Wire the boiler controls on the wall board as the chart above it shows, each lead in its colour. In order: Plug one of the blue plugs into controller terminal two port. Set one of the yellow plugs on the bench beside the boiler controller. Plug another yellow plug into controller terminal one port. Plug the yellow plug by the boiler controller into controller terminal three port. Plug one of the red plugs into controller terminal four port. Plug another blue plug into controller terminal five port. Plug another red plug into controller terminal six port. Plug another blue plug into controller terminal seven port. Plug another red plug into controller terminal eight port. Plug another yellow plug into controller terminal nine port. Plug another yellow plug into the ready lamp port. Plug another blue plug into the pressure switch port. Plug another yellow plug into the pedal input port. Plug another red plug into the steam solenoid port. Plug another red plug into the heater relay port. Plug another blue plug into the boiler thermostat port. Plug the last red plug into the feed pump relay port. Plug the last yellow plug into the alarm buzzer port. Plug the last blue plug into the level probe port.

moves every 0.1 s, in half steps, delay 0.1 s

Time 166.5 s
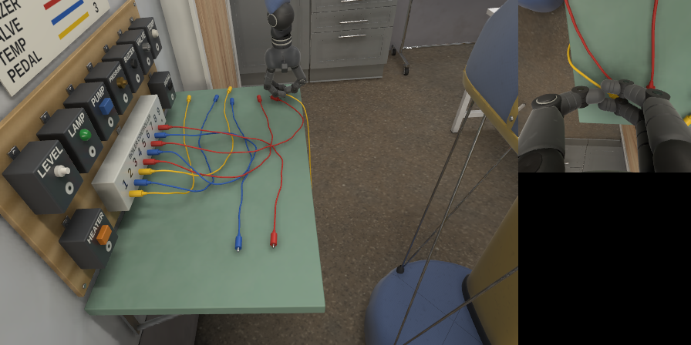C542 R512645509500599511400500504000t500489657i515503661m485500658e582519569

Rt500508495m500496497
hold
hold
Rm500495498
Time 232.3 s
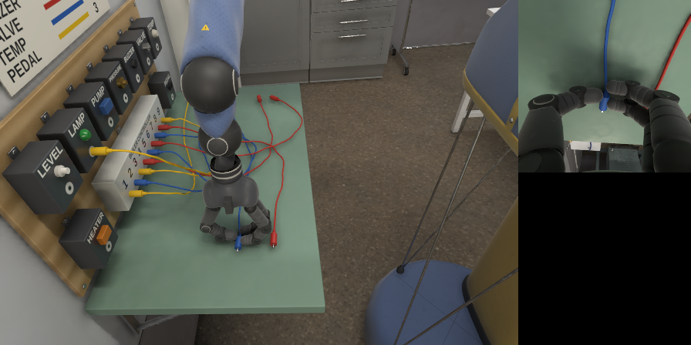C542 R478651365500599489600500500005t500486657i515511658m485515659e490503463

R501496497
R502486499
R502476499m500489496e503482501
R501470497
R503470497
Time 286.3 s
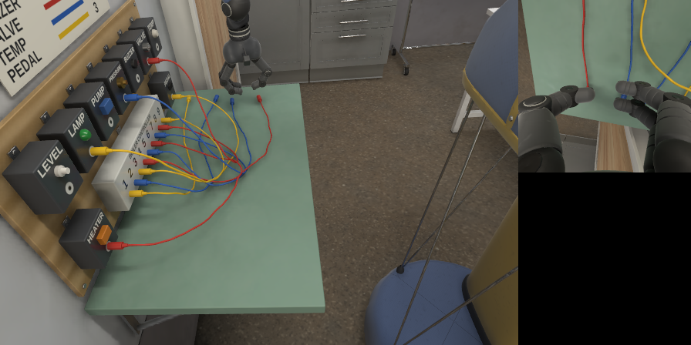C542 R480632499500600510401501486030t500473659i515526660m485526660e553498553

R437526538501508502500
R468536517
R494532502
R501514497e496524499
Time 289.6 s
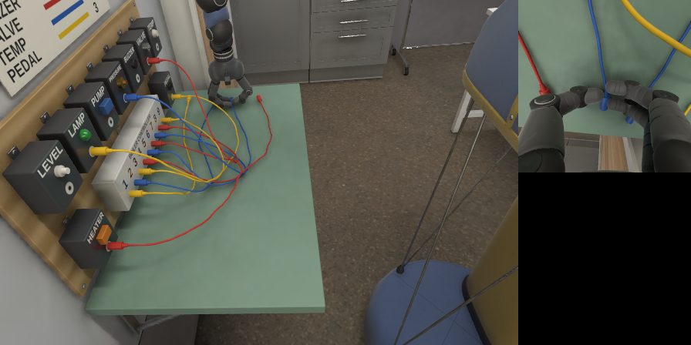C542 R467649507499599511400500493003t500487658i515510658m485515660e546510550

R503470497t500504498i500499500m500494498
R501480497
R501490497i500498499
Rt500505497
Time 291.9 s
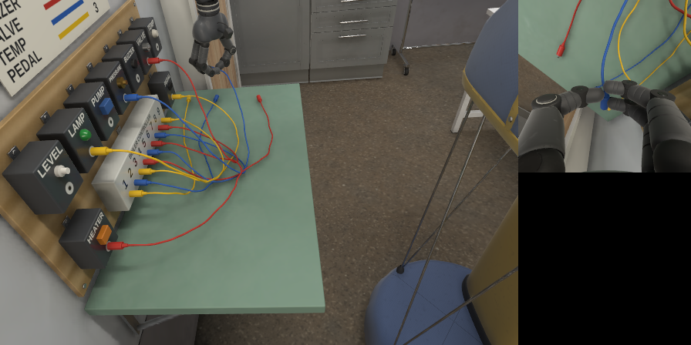C542 R460613497493599508428500430001t500488659i515507658m485516661e549491549

R489450480500462500500t500517488i500491495m500482491
R489450480501462502500t500514491i500493497m500484493
R489450480501462502500t500516489i500492495m500483492
R489450480502462499500t500518488i500490494m500482491e500474494
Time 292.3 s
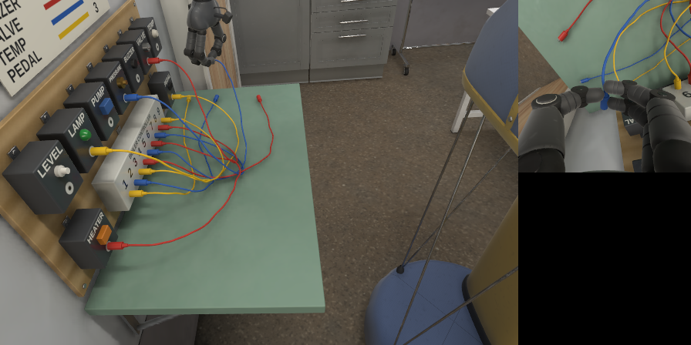C542 R457603493490599506450500413001t500487660i515507659m485515661e549487549

R489450479502462499500t500519487i500489493m500481490e497472491
R487450479500462500500e499474492
R487450481500462500500
R483454482501464502500
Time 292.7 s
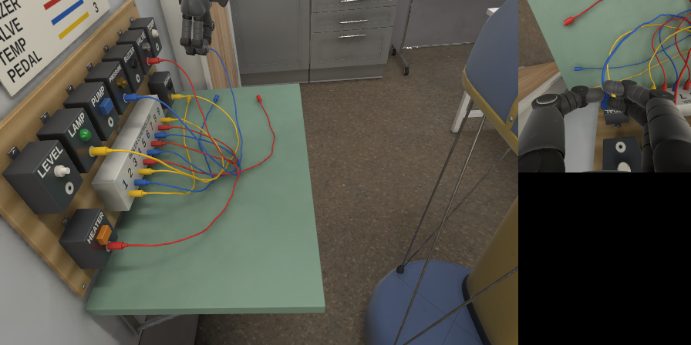C542 R454593489489599503476500403001t500488660i515507659m485515661e549481547

R463468485501472502500
R442484490500480500500t500518488i500491494
R439498493t500518487i500490494
R451506498500496500500
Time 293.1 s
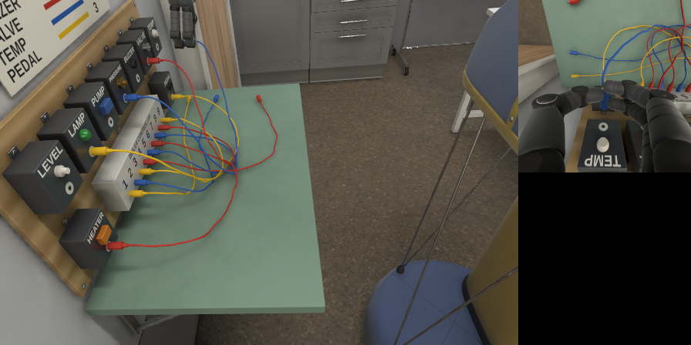C542 R444588487488599501495500400001t500488660i515507659m485515661e545478543

R475502500t500517488i500491494m500482491
Rt500514490i500493495m500484492
Rt500511492i500496497m500487494
Rt500510494i500497498m500488495
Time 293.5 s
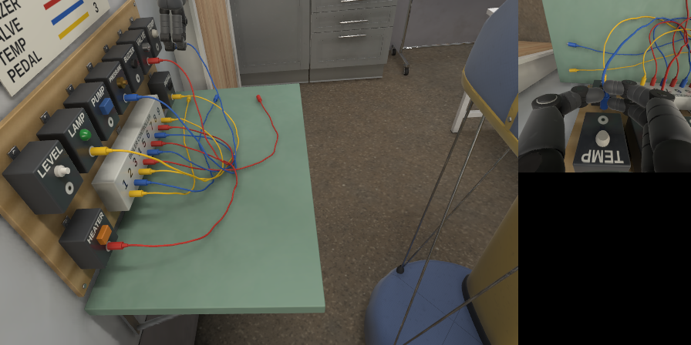C542 R439589488488599501496500400001t500488660i515507659m485515661e541478540

R501498496
hold
hold
hold
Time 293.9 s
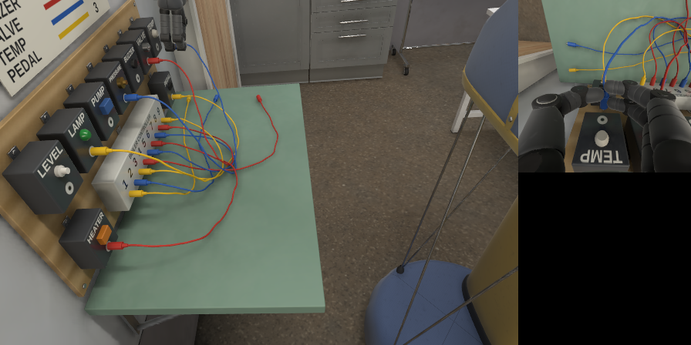C542 R439589487488599501496500400002t500487660i515508659m485515662e541478539

hold
hold
hold
hold
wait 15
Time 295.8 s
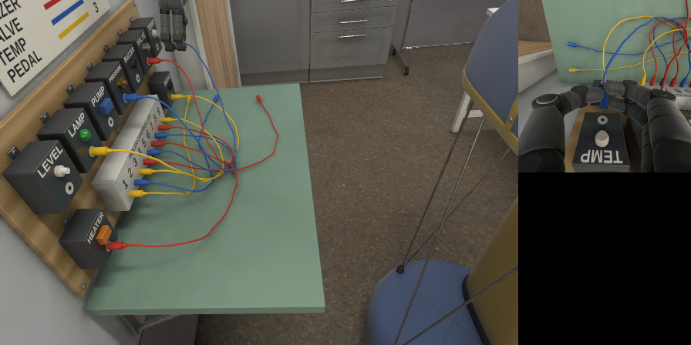C542 R439589487488599501496500400002t500487660i515508660m485515662e541478540

hold
hold
hold
hold
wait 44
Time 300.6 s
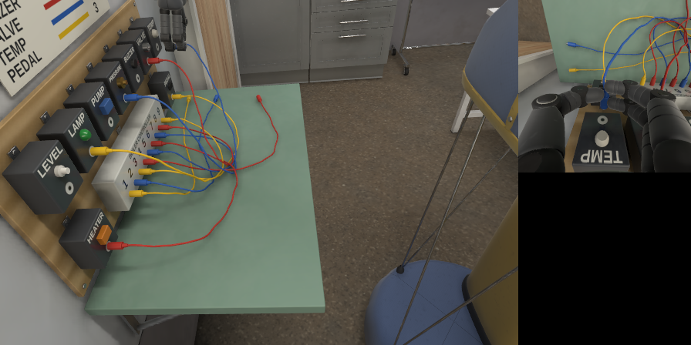C542 R439589487488599501496500400002t500487660i515509660m485515662e541478540

hold
hold
hold
hold
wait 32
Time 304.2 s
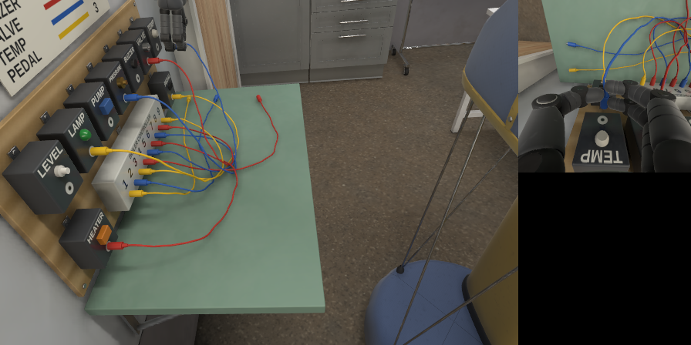C542 R439589487488599501496500400002t500487660i515509660m485515662e541478540

hold
hold
hold
hold
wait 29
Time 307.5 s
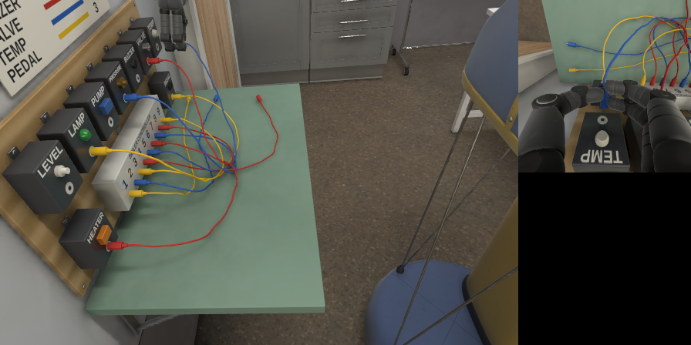C542 R439589487488599501496500400002t500487660i515509660m485515662e541478540

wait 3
R522496503e511498509
R546498510
R571504523500506500500t500509494i500496497m500489495
R584516531500512500500
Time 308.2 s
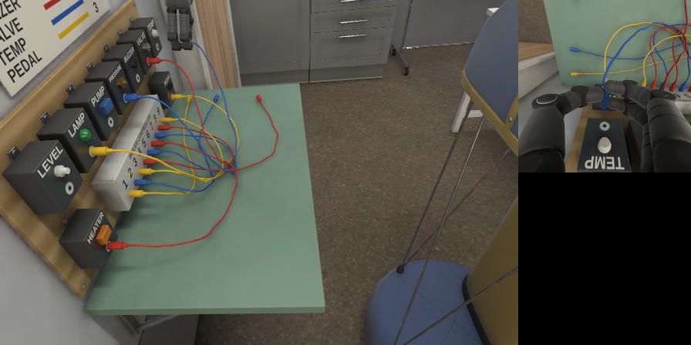C542 R445589489488599501496500400002t500487660i515509660m485515662e544478542

R572540533500522500500t500508494m500490495e546530542
R550560530499534498500t500508495
R532570525499540498500
R527570525499538498500t500510494i500495497m500489495
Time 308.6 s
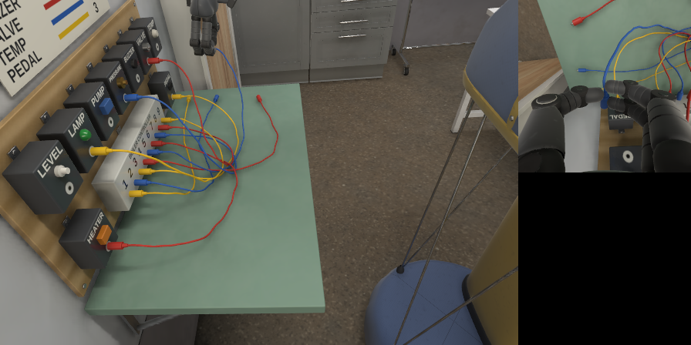C542 R458599496489599503476500403003t500487660i515509660m485515662e554483551

R528568526499538498500t500511493i500494496m500488494e506536513
R530564528500538500500t500512492i500493496m500487493
R530566526500540500500t500511493i500494496m500488494
R529566524500540500500t500512492i500494496m500487493
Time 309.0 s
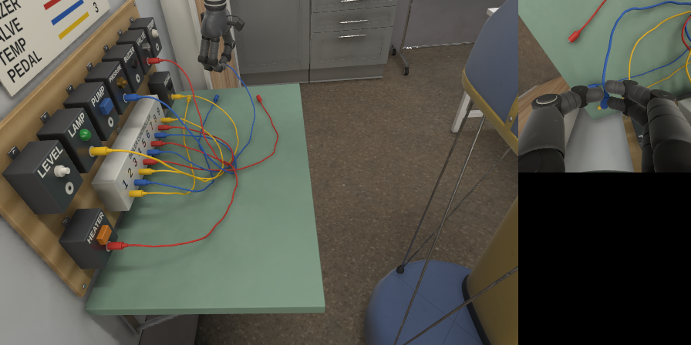C542 R464615502490599506450500414002t500487660i515509660m485515662e556491554

R527568525500538500500t500513492i500493496m500486493
R528568526500538500500t500514491i500492495m500485492e508534510
R528568526500538500500e504530507
R525570523500534500500t500513492i500494496m500486493e499540504
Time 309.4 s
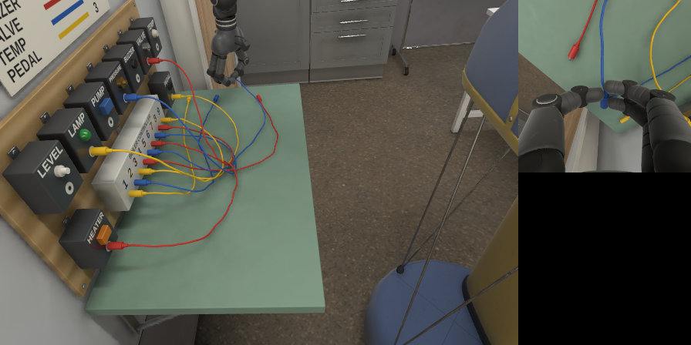C542 R470630508493599508427500431002t500487660i515508659m485515662e557499556

R518568515500524500500t500514491i500493496m500485493e503556508
R511564507501512502500t500512492i500494496m500486493e499556504
R505552503t500509494i500497498m500489495e499542503
R502540499t500507495i500498498m500491495
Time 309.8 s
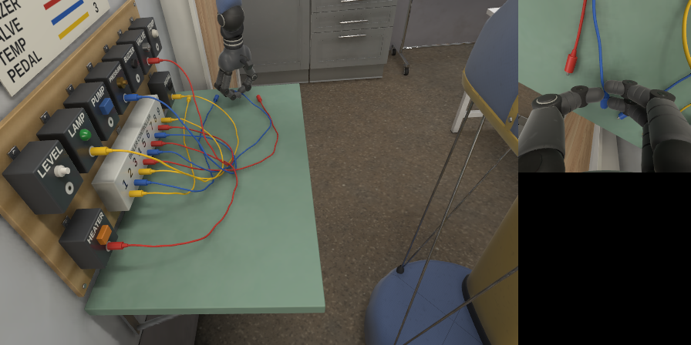C542 R473645511494599509418501443002t500487660i515508659m485515662e557508557

R503522497t500503496i500501499m500494496
Rt500496499i500507500m500501498
Rt500491500i500511500m500506499
Rt500491500i500510500
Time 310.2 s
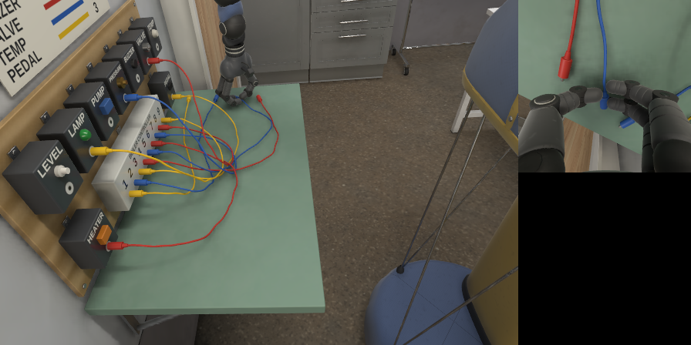C542 R473649511494599509418500443007t500485659i515513660m485515660e557512557

Rm500505500
Rt500498499
hold
hold
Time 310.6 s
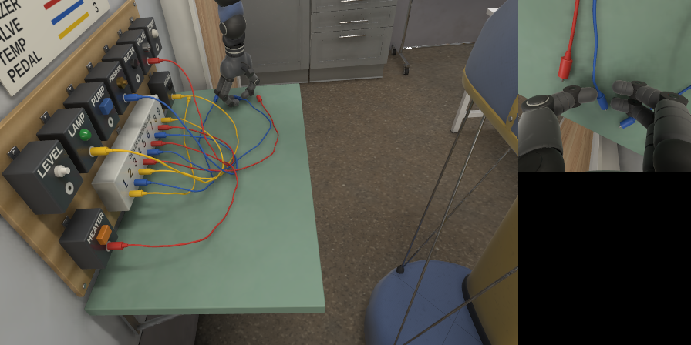C542 R473649511494599509418500443021t500477659i515521660m485521660e557512557

hold
R501494497t500496500i500504500m500504500
R501482497
R501470497i500504500
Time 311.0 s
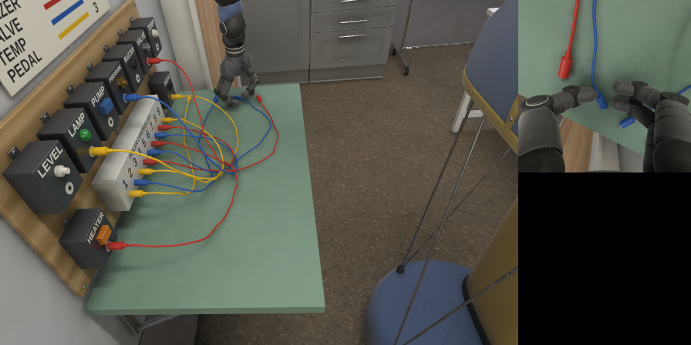C542 R473649511494599509418500443025t500475658i515523660m485523660e557512557

R501464497
R502466499
R502478499
hold
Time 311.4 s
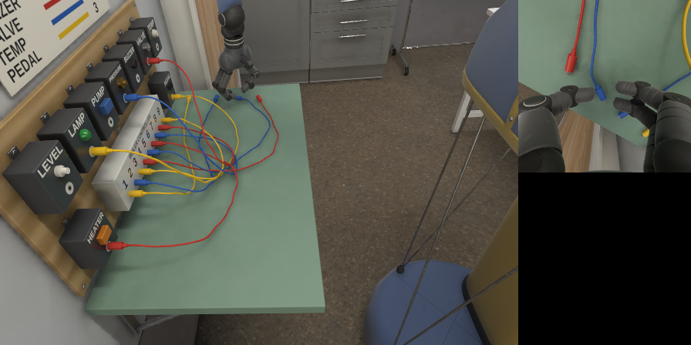C542 R473642511494599509418500443029t500473658i515526660m485525660e559509558

hold
hold
hold
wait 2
R502496499500494500500t500502500m500499499
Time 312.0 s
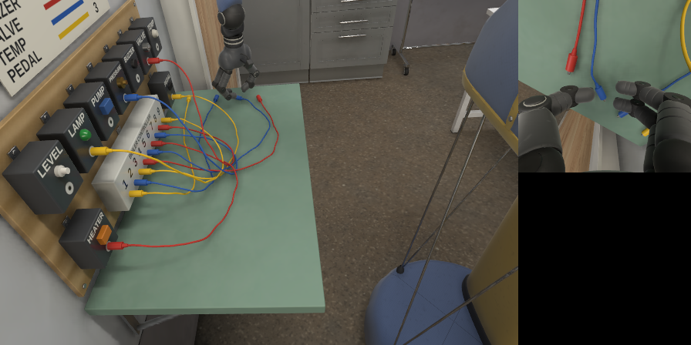C542 R473642511494599509418500443029t500473658i515526660m485525660e559509558

R503498501500486500500t500505499i500497500m500497499
R506500504500476500500t500504500m500496500e508496504
R508502506500468500500t500502499i500498499m500498499
R507502508500464500500t500506497i500495498m500495498
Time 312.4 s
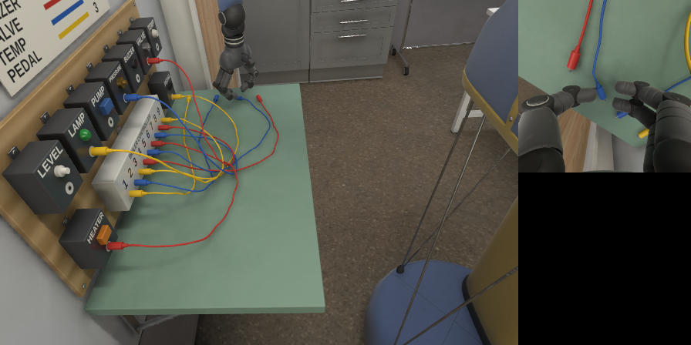C542 R473643512493599508424500435024t500477658i515524660m485523660e560509558

R507502508500464500500t500499500i500499500m500499500
R507504508500466500500t500503499i500496499m500496499
R506506506500470500500t500498502i500500501m500500501
R505516503500482500500t500498502i500500501m500501501
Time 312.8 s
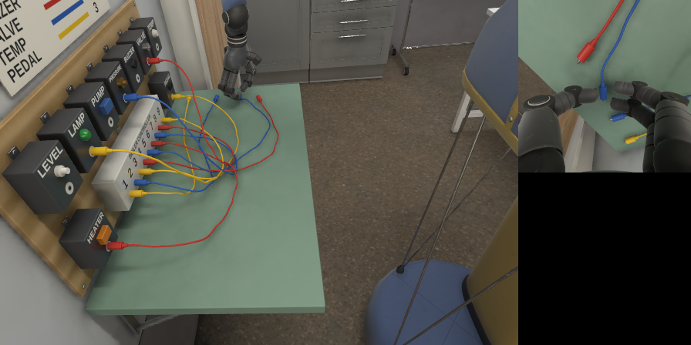C542 R474644514492599506443500418019t500479657i515521659m485520659e563509560

R502526499e501532502
R501528497e501534502
R502526499500500500500
R502512499
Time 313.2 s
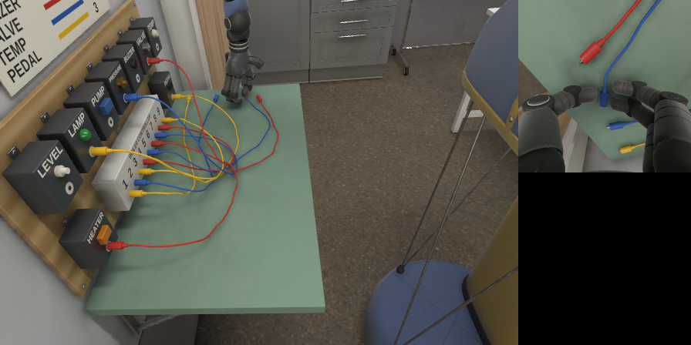C542 R475649514492600505450500413020t500478659i515521660m485520660e563513561

R503502497
Rt500505500i500497501m500495500
R504500499
Rt500505500i500497501
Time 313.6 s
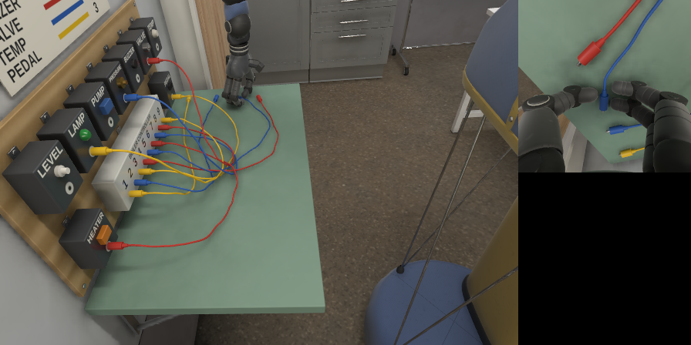C542 R475651514491600505450500413018t500479658i515520659m485520660e563514561

Rt500503500i500497501m500495500
Rt500498500i500497501m500500501
Ri500497501m500501500
Ri500497501
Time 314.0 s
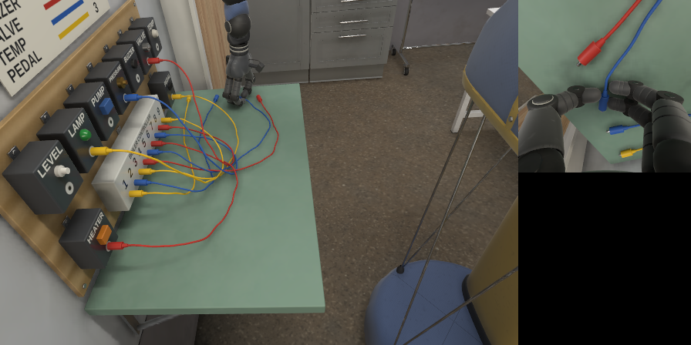C542 R475651514491600505450500413010t500483658i515515659m485515660e563514561

Ri500497502
Ri500497502
Ri500497501
Ri500496501
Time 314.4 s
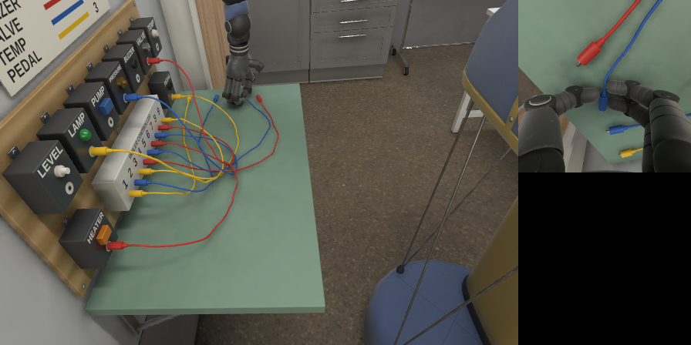C542 R475651514491600505450500413011t500481658i515511659m485517660e563514561

Ri500496501
hold
Ri500496501
hold
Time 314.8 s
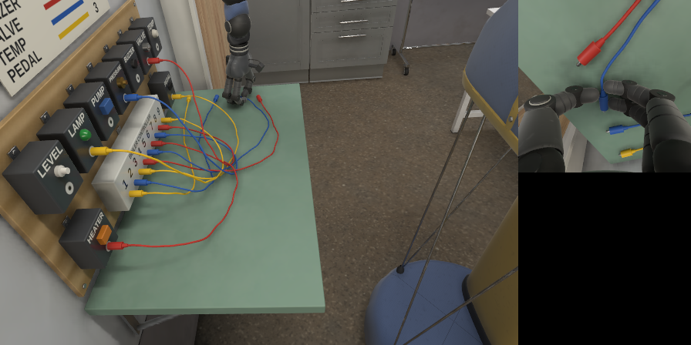C542 R475651514491600505450500413009t500480658i515507659m485517660e563514561

Rt500501500i500500501
Rt500506498i500499499m500496498
Rt500510495i500495497m500492496
Rt500513494i500492496m500490495
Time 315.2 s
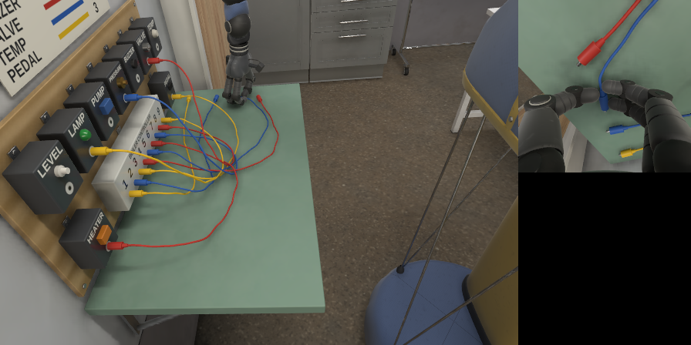C542 R475651514491600505450500413007t500481658i515505659m485516660e563514561

hold
Rm500490496
Rt500510495
Ri500492496m500489495
